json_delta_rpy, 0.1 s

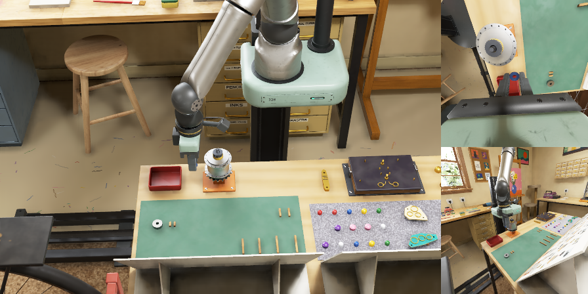R 443 -258 107, 1 0 -100, 100 -6 1, 21. Base. Camera 1534 -172 1266, -70 -1 -71, 2 100 -3

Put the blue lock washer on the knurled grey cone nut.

{"arm": {"position": {"x": -1.5, "y": 6.6, "z": 13.6}, "rotation": {"roll": -0.1, "pitch": 0.4, "yaw": 8.3}, "grip": 0.14}}
